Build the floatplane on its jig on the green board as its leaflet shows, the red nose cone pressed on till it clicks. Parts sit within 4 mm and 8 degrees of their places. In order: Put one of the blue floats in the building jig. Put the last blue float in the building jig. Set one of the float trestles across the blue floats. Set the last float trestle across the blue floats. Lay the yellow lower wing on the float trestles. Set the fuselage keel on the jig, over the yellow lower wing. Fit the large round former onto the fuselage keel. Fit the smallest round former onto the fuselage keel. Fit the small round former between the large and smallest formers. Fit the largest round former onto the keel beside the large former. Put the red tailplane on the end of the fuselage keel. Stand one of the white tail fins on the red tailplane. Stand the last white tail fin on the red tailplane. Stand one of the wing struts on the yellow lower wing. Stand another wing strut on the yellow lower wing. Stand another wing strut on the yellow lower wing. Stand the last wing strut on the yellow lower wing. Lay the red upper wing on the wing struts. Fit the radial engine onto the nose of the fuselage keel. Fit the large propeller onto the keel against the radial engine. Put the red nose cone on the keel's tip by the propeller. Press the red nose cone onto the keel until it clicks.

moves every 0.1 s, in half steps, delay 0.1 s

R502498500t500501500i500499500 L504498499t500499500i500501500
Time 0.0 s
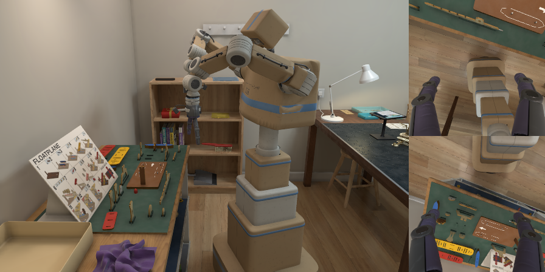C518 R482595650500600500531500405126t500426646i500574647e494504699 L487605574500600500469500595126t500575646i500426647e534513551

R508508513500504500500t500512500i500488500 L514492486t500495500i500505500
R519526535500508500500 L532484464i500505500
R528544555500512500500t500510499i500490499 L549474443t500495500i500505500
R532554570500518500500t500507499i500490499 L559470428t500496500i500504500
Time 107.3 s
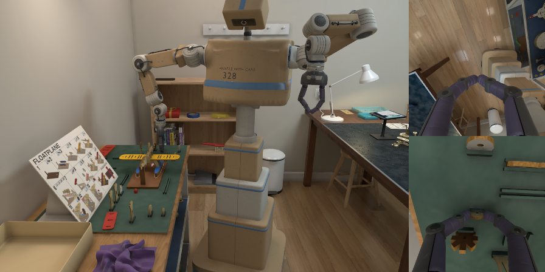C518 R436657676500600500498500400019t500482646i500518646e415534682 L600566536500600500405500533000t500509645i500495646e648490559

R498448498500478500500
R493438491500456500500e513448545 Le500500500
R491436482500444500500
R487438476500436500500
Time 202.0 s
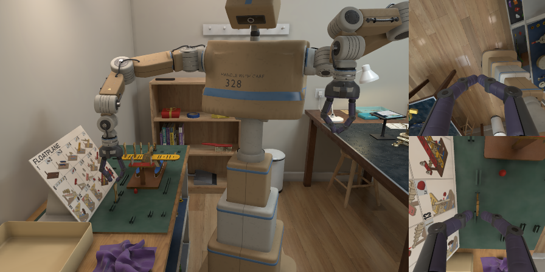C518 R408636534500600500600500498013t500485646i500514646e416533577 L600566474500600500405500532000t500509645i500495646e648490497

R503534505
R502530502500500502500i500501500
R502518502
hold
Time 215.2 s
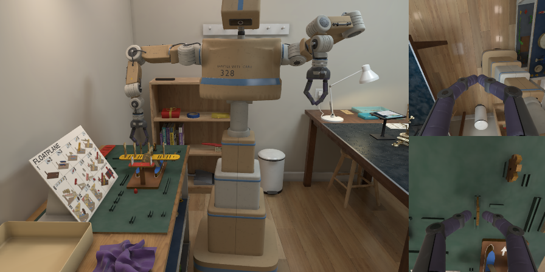C518 R408644661500600500600500498018t500483646i500517647e406525688 L617566572500600500401500512000t500509645i500495646e658489604

Rt500504500i500495500
hold
Rt500504500i500494500
Rt500504500i500494500
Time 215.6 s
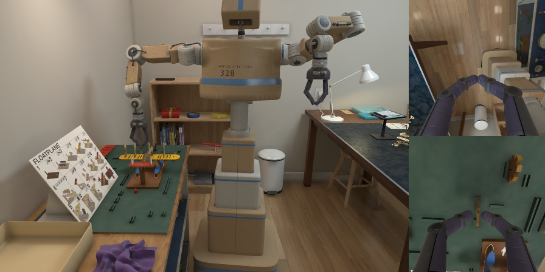C518 R408644661500600500600500499012t500486646i500514647e406525688 L617566572500600500401500512000t500509645i500495646e658489604

Rt500504500i500494500
Rt500504500i500494499
Rt500504500i500495499
Rt500505498i500491496
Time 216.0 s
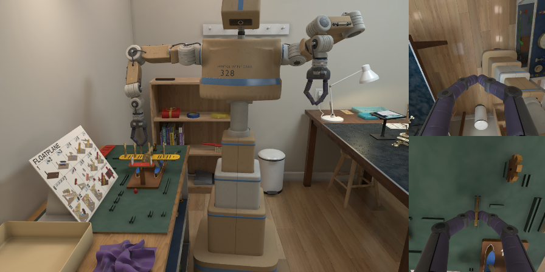C518 R408644661500600500600500499002t500490646i500508647e406525688 L617566572500600500401500512000t500509645i500495646e658489604

Rt500516491i500474485
Rt500526483i500461472
R502494502t500528481i500459468
R502484502
R504472499t500527483e504486513 Le498500500
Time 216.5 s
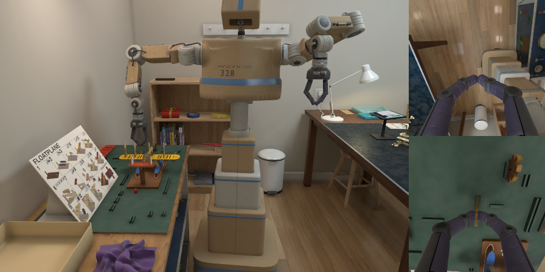C518 R408644662500600500600500499000t500492645i500506646e406524688 L617566572500600500401500512000t500509645i500495646e658489604

R514470490e501490506
R527474480e498498498
R546474461
R563470447
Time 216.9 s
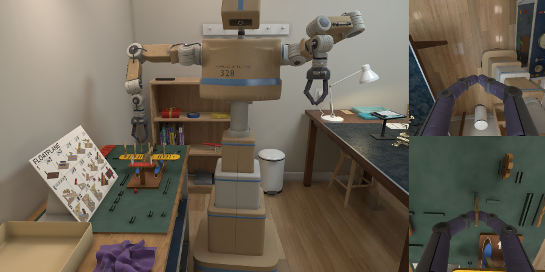C518 R410639659500600500600500499000t500493645i500506646e407522690 L617566572500600500401500512000t500509645i500495646e658489604

R570468438
R573468434500500498500
R573470430
R571472430500500498500
